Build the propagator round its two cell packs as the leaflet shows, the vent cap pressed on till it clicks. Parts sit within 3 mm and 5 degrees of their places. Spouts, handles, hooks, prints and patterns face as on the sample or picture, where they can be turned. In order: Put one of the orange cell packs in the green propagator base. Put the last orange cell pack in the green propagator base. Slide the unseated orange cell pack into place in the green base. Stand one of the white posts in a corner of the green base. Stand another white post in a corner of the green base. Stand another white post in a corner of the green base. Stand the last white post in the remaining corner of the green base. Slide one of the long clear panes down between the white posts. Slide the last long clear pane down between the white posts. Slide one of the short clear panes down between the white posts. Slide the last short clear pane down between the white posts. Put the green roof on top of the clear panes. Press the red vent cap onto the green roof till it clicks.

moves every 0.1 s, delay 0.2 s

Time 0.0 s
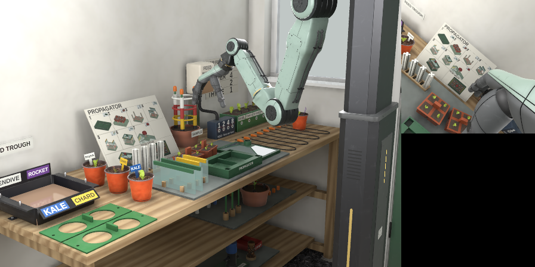C514 R508595775500600500416500555115t519487648i527625649m505626650r484626645e573591706

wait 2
Ri501500500m501500500r500488501
Ri502500500m502500500r500451492
Ri503500500m502500500r502429465
Rm502500500r503438437
Rr503470443
hold
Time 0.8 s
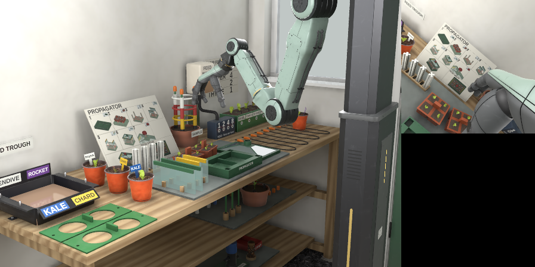C514 R508595775500600500416500555115t519487648i529625649m507626650r483578637e573591706

Rr500500491
Rr500500498
B500500497
B499500488
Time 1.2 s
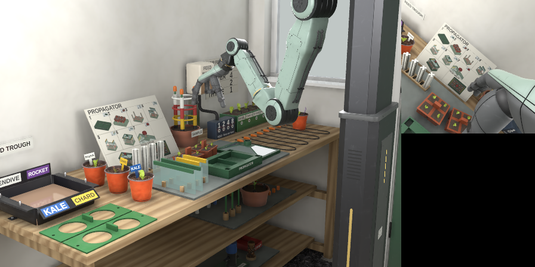C514 R508595775500600500416500555115t519487647i530625649m508626650r486548581e573591706

B498500475
B497500463
R502500501 B496500454
B496500447
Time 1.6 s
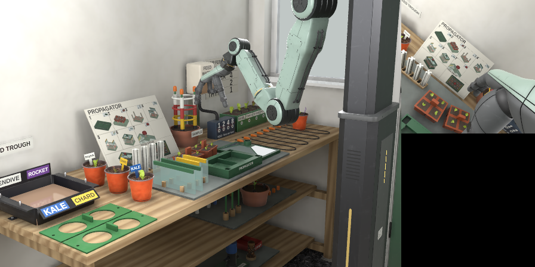C514 R512595779500600500418500558115t519487647i530625649m508626650r486548580e575591707

B496500442
R500500500 B496500440
B495500441
B495500444
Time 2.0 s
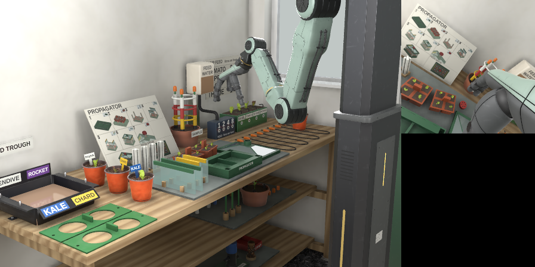C514 R533595791500600500429500570115t519487647i530625649m508626650r486548580e583591711

B496500450
B497500458
B497500468
B498500479
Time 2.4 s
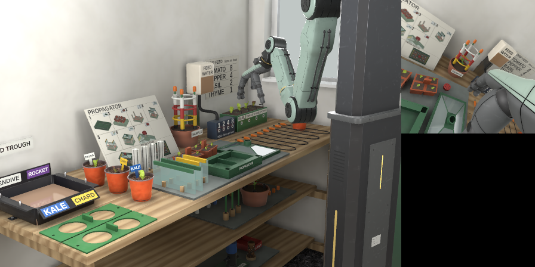C514 R557595801500600500442500581115t519487647i530625649m508626650r486548580e593591714

R499499499 B499500491
R498499499
R498500500
hold
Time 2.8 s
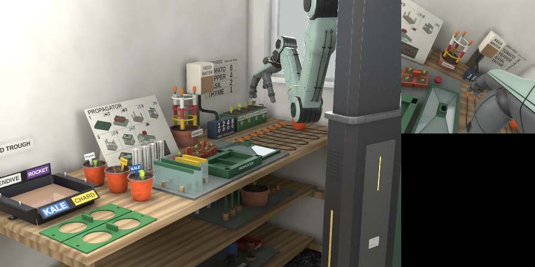C514 R568595804500600500447500585115t519487647i530625649m508626650r486548580e597591714

hold
hold
R498499499t500501501i500496501m500499500
R495499498t500505501i500493501m500495500
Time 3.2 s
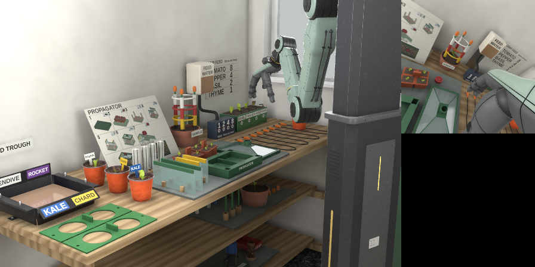C514 R567595804500600500447500585115t519487647i530625649m508626650r486548580e597591714

R488501496t500508501i500490501m500492500
R482504494500499499500t500510501i500490500m500490500
R475508491501497499500t500510501i500490500m500489500
R470511489501496499500t500507500i500490499m500489500
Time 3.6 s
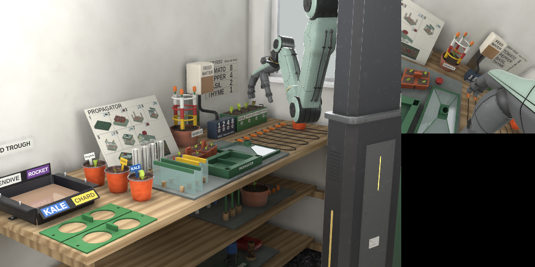C514 R564595803500600500447500585110t519490648i530618650m508621650r486548580e596591714

R467513489501496499500t500505499i500490500m500489500
R466514489501495499500t500503498i501489500m500489500
R467515488501495498500t500506499i501489500m500489500
R467515488502495498500t500509500i500489500m500488500
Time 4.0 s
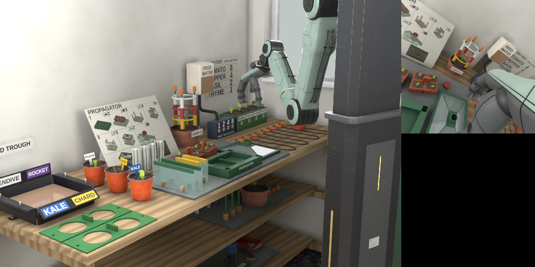C514 R552599799502600501443500582086t520502649i530605650m508608650r486548580e593592710

R466515489502495499500t500510500i500489500m500488500
R467515489501495499500t500511500i500489500m500489500
R467515488501495499500t500511500i500489500m500489500
R467515488502495499500t500511500i500495500m500493500
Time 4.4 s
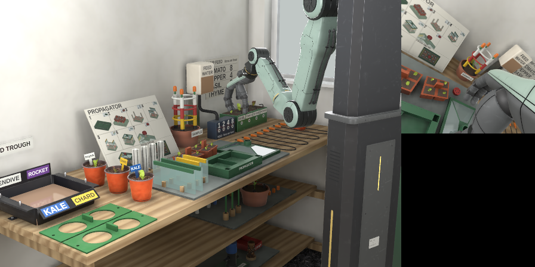C514 R537606794505600504437500578063t520510649i531591650m508593650r486548580e589593705

R467515488502495499500t500511500i500496500m500495500
R468515489502495499500t500511500i500498500m500496500
R468516489502494499500t500501500i500497500m500498500
R467516489501494499500t501510498i499493498m500492498r500500497
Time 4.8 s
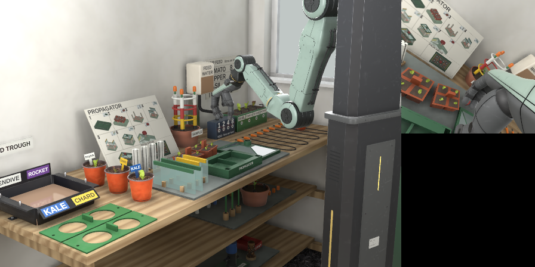C514 R522613789507600506431500573040t520523649i531582650m508583650r486548580e586593703

R467516489501495499500t500501500i500499500m500499500r500500499
R468516489502495500500t500504500i500501500
R468517488502495500500t500503500i500501500m501500500
R469518488502495499500t501513497i499494499m500494498r500501498
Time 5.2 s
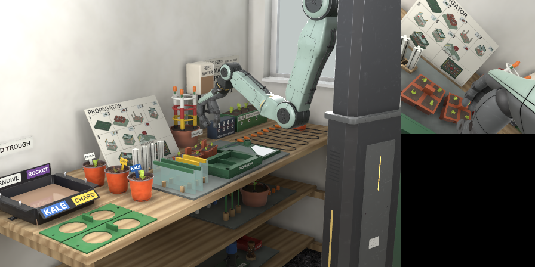C514 R508620784509599509425501567025t520532648i530576649m508577649r486548578e582592702

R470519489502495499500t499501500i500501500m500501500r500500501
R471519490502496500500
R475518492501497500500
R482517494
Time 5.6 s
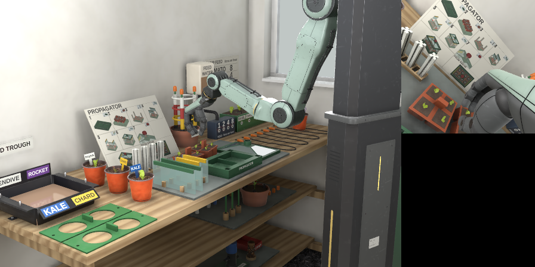C514 R494628779510599513421501561017t521539647i530575649m508575648r486549578e577591702

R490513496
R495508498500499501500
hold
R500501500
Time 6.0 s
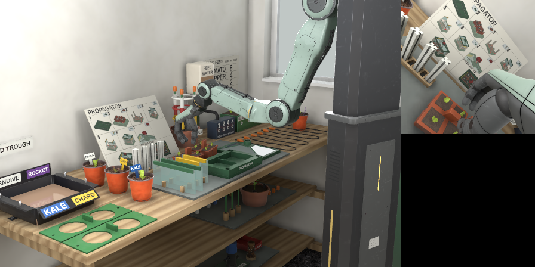C514 R486635776511598514419501559027t519533648i531579650m508580650r486548580e574590702

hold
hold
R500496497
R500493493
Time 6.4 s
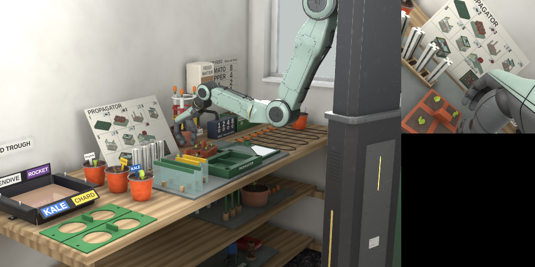C514 R485636776510599514418500558027t519533648i531579650m508580650r486548580e574590702

R498499485501499500500
R498508479t500501500i500499500m500499500
R499517483500499500500t500504500i500496500m500496500
R499520492500499500500
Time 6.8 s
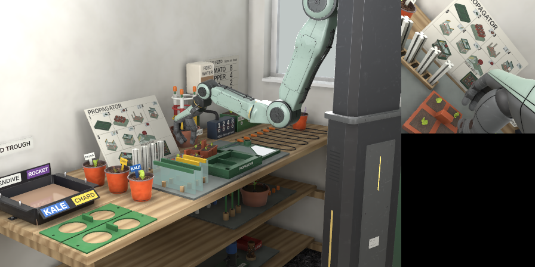C514 R485635773510598515418499557027t519533648i531579650m508580650r486548580e575591700

R500519498t500504500i500496500m500495500
R500514500t500503500i500496500m500495500
R500508500t500503500i500496500
Rt500503500i500496500m500495500
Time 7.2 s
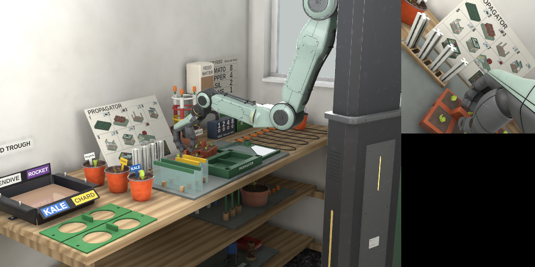C514 R485643768510598515417500556020t519537648i531575650m508576650r486548580e577592697

Rt500498500i500496500m500495500
Ri500496500m500495500
Ri500496500m500495500
Ri500495500m501500500
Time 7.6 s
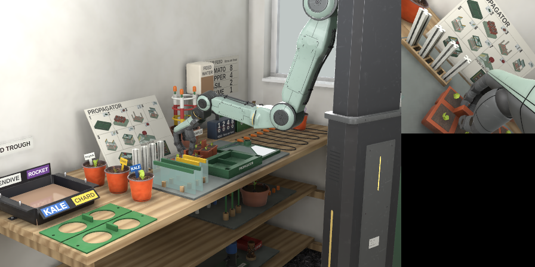C514 R485645768510598515417500556012t519539649i531571650m508570650r486548580e577592697

Ri500495500m500501500
Ri500495500
Rt500505499i499499499m500497499
Rt501512497i499496498m500493498r500500497
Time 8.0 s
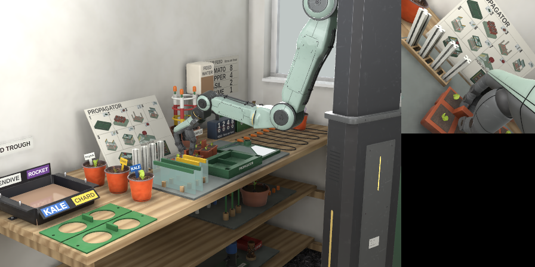C514 R485645768510598515417500556012t519536648i531566650m509568650r486548580e577592697

R500499500t502519495i498494497m499490496r500500496
R500493500t502519494i498492496
R500485500500498500500i498491497m499491496r500500496
R501476500500493500500t502518495i498490496
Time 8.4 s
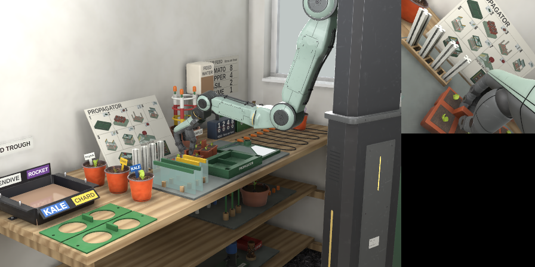C514 R485645768510598515417500556008t519538648i531565650m508565649r486548577e577592697

R502470499500489500500r500500497
R504470499500485500500r500501497
R506472498500483500500
R508475497500482500500r500501497
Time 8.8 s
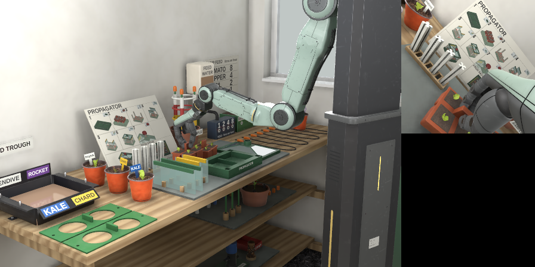C514 R485635768508598516412499548007t519539648i530565650m508565650r486548573e577592698

R510478496499482500500
R513482496499482499500r500501497
R515485495500482499500
R516489494500482500500
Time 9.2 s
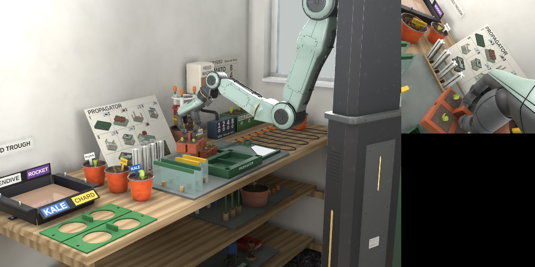C514 R488624766503598518403499523007t519539648i530565650m508565650r486550570e579592700

R518494494499482500500r500502499
R519498494499482499500
R519501493499482499500
R519504493499482500500
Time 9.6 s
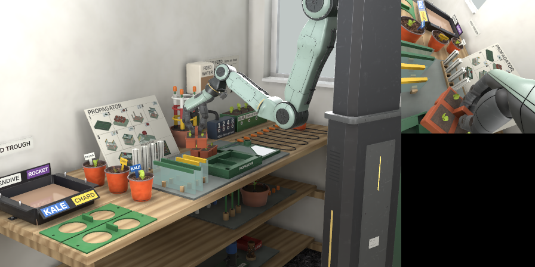C514 R495620764498598519400499496007t519539648i530565650m508565650r486551568e581592701

R520506494499482500500
R520507493499482499500
R519507493500482499500
R518508494500482499500
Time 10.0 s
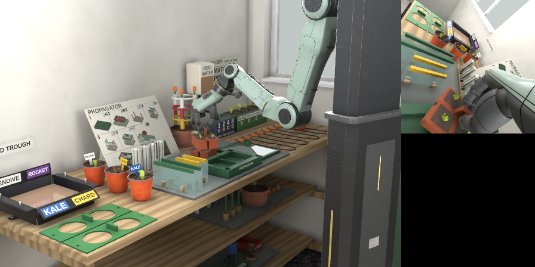C514 R503621761493598517405499469007t519539648i530565650m508565650r486552567e584593702

R518509494499482499500t501518494i498491497
R518510493499482500500
R519510494500482500500
R518512494500483499500
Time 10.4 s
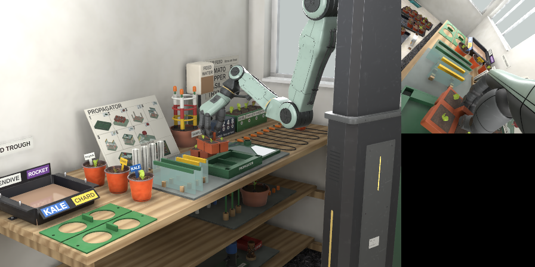C514 R511624758489598515417500444007t519539648i530565650m508565650r486552567e586593703

R515514495499486499500
R511514496499490499500
R507513497500494499500
R503508499
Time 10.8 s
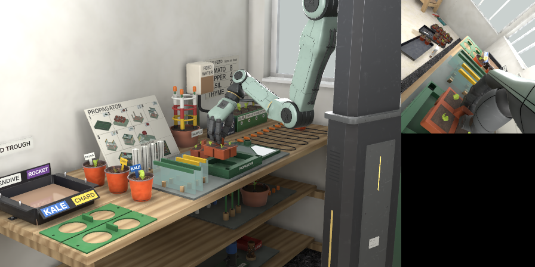C514 R519630755486598512434499425007t519539648i530565650m508565650r486552567e587593704

R501502500m499490495
hold
hold
R501502500498499500500
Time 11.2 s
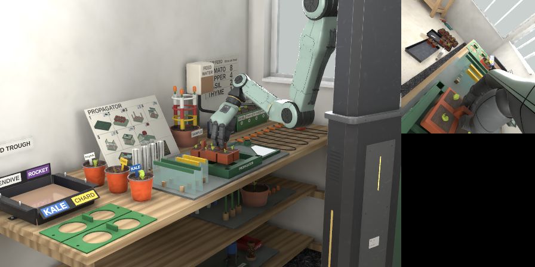C514 R521634755486598511438500421007t519539648i530565650m508565650r486552567e587593704

R502505501497499501500
R501508501
R500511500
R500512500
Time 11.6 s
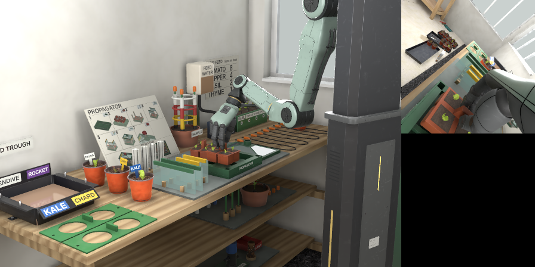C514 R521635755485599508439498421007t519539648i530565650m508565650r486552567e587593705

R500512500t501513496i499493497m499492496
R501511500t500504499i500497499m500497498
R501509500t500498501i500499500m500498500
Rt501497501i499499500m500498499
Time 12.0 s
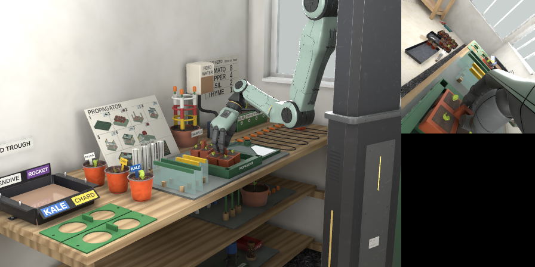C514 R521639755485599508439497421007t519541648i530566650m508567650r486552567e587593704

Ri499500499m500499499
R501505501t501497500i499500499
Rt501494501i500502499m500501499
Rt501489501i500508500m499507499r500498503
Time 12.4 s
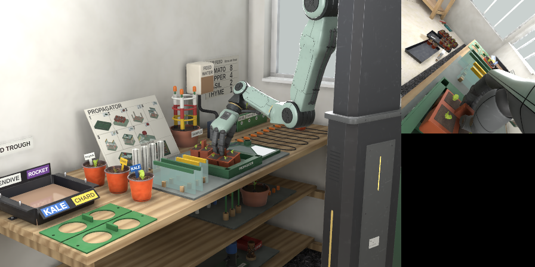C514 R521641755485598509439497421009t518540648i530568651m509569651r486552567e588593704

Rt502485502i500513499m499512499r500497507
Rt502483502i500510500r500497508
R501499501t503482502i500504500m500505500r500498508
R501491501499501499500t503482502m500500501r500499505
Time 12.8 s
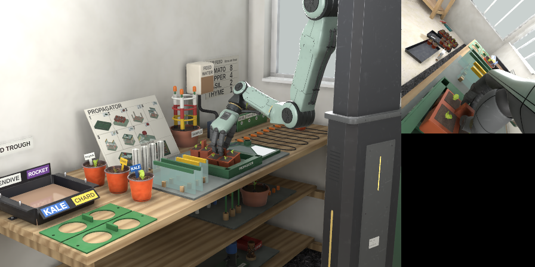C514 R521641755485598509439497421016t518539647i530575650m508575650r486550570e588593704

R500483505500506500500t502485502m500498500r500500504
R497476510501511501500t500496501i501500500m501500500
R495476514501515501500t499508500m500501500
R492481519502518501500m500501500
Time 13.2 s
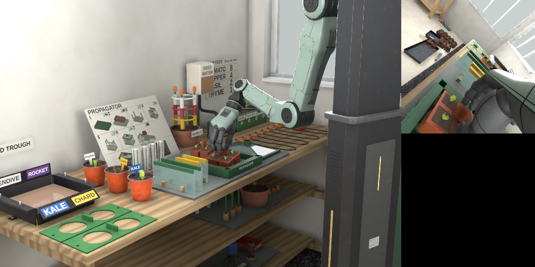C514 R521637756486599509436498423039t521521649i530579650m508579650r486548578e588593704

R491487523502519501500t499509499
R490492524502519501500t499503500m500499500
R490495525503519502500t500505499i499498499m500497499r500500499
R490497525503520501500t500501500i499500500m500499500r500499500
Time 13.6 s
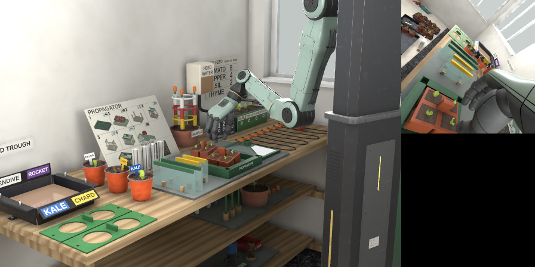C514 R518628764487598515418498442032t520529649i531579650m508580650r486549580e588593705

R490499525503520501500t500502500r500499500
R489501526503519501500t500505500i500498500m500499500r500500499
R489503526503519500500t500501500i500501500m500501500r500501500
R489503526503519500500
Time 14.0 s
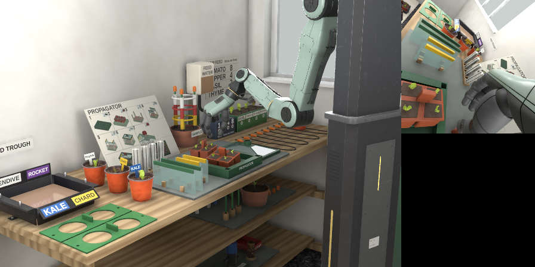C514 R513627775492597521405499469028t520531648i530579650m508578650r486548579e587592706

R490504525503519500500r500500501
R490504525503519500500
R489504526504519500500
R489505526504519499500
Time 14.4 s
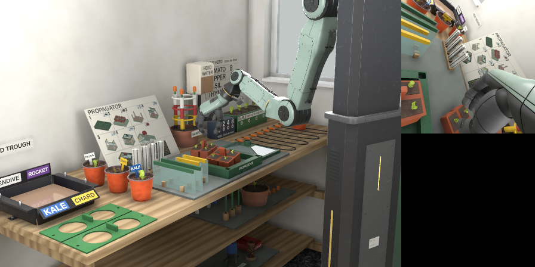C514 R509628787499597525400499498028t520533648i530580650m508579650r486549579e585591707

R489508525503519499500
R489510525503518499500
R491513520502514499500
R494514514502508500500
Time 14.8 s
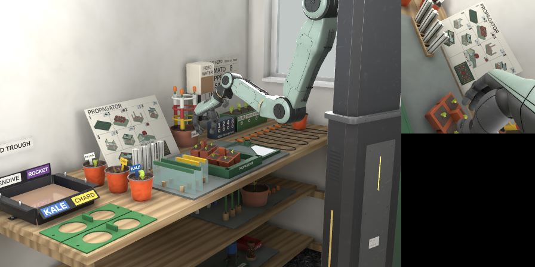C514 R505630799508596528404500527028t520532648i530580650m508579650r486548580e580590710

R497511507501503500500
hold
R500500500501500500500
hold
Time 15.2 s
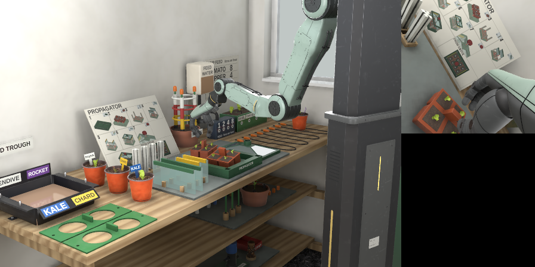C514 R502636805513595528408500540028t520532648i530580650m508579650r486548580e576588713

hold
R500504500
R500509500
R500513500t500503500i500496500m500497500
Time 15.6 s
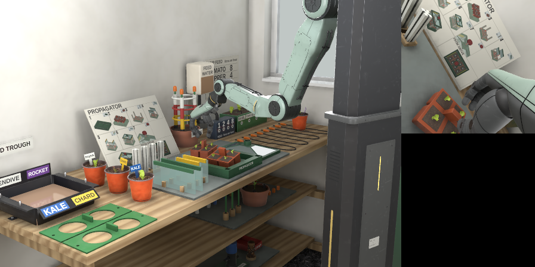C514 R502636805512595529409500540028t520532648i530580650m508579650r486548580e576588713

R500516500t500505500i500495500m500495500
R500515500
R500512500t500504500i500495500m500495500
R500508500t500503500i500495500m500495500
